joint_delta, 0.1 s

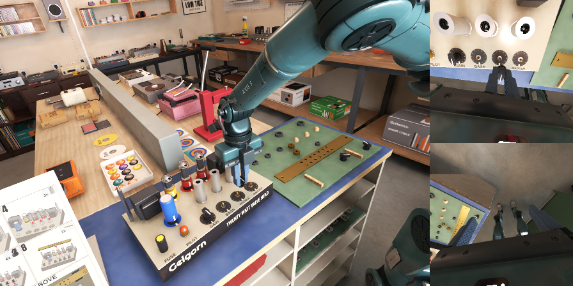R joints 102 12 -85 79 -80 99 -112, 480 -11 323, 0 0 -100, 0 -100 0, 110. L joints 61 142 -108 109 103 -50 1, 8 603 125, 0 0 -100, 67 -75 0, 14. Torso joints 501. Base. Camera -475 520 542, 82 24 -52, 21 -97 -12

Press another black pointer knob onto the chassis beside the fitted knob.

R500500500499500500500500 L529490473399548482479492 B500500500
